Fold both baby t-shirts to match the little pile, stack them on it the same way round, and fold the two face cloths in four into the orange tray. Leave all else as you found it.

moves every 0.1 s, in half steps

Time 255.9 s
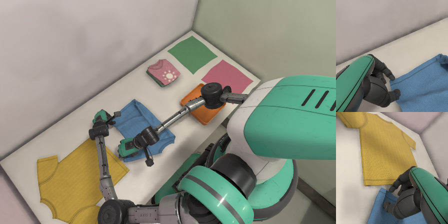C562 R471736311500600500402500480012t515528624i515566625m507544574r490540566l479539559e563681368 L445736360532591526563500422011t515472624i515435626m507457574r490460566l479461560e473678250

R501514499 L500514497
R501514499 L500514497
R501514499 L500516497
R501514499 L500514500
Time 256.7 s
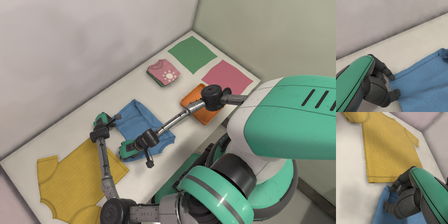C562 R472742311500600500402500480012t515528624i515566625m507544574r490540566l479539559e564683366 L445742359532591526563500422011t515472624i515435626m507457574r490460566l479461560e474680251

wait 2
R501502501 L500500500
R501504501 L501502501
R500506500 L503504503
R500506500 L503506503
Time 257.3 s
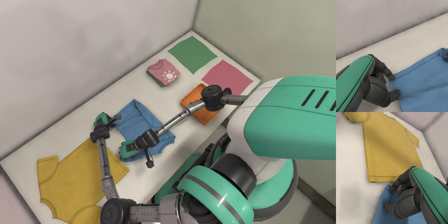C562 R472742311500600500402500480012t515528624i515566625m507544574r490540566l479539559e564683366 L445742360532591526563500422011t515472624i515435626m507457574r490460566l479461560e474680251

R500506500 L501506501
R501506501 L501504501
R500506500 L503504500
L503504500
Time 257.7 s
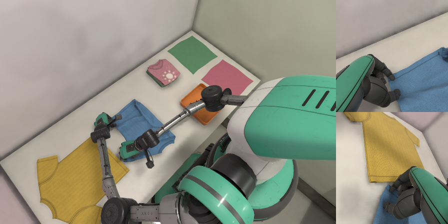C562 R472743311499600500402499480012t515528624i515565625m507544574r490540566l479539559e564683366 L445743360532591526563500422011t515471624i515435626m507457574r490460566l479461560e475680251

Rt501501500 L501504501
R501506501 Lt500501501
L501504501
hold
Rt501501501 L503506500
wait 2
Rt501500500
hold
Rt500507499i500495500 Lt499495500i500505500
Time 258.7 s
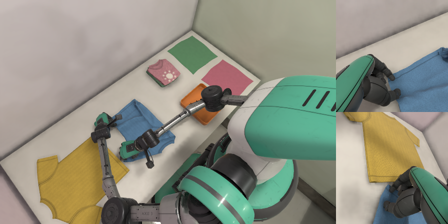C562 R472743310500600500402500480011t515529625i515565625m507544574r490540566l479539559e564683366 L445743360532591526563500422010t516471625i515435626m507457574r490460566l479461560e475680252

Rt500506500
Lt499494500i500506500
Rt500504500i500495500 Lt499494500i501506500
Rt501505500i501495500 Lt499495500i501506500
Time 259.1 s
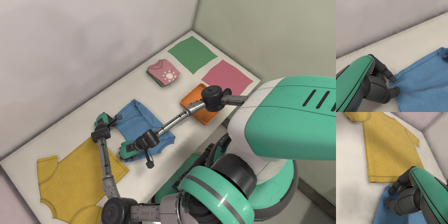C562 R472743310499600500402499480003t515534625i515561626m507544574r490540566l479539559e564683366 L446743360532591527563500422002t516465625i516441626m507457574r490460566l479461560e475680252

Rt501505500i501495500 Lt499494500i501506500
Rt501505500i501494500 Lt499494499i501506499
Rt500506500i500495500 L500506500t498494499i500506499
Rt500506500i501494500 L500508500t498493500i501506499
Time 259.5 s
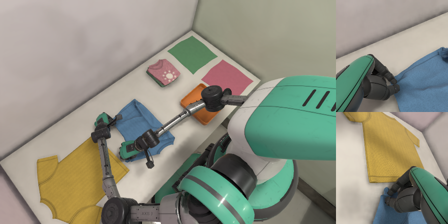C562 R472743310499600500402499480000t515539625i516556626m507544574r490540566l479539559e564683366 L446743360532591527563500422000t517461625i516446626m506457574r490460566l479461560e475680252

R501506501t500507499i501493498 Lt498498499
Rt500504499i501492498 Li501507498
Rt500509497i501491497 L500508500t499488496i502513496r500500499l500500499
Rt502517494i503484495m500500497r500500498l500501498 Lt499478493i503519492m500500497r500500497l500500497
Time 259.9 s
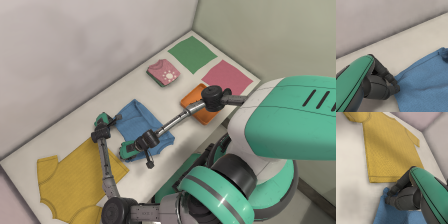C562 R472743310499600500402499480000t515539626i516554626m507544574r490540566l479539559e564683366 L445743360532591527563501422000t517462625i517448626m506457574r490460566l479461560e475680252

Rt502524490i504477490r500500497l500500497 Lt500472490i504524489l501500497
Rt502524490i504475490m500500497l501500497 Lt500473490m500500497r500500497
Rt502524490m500500497r500500497l501500497 Lm500500497r500500497l501499497
Rm500500497r500500497 Lm500500497
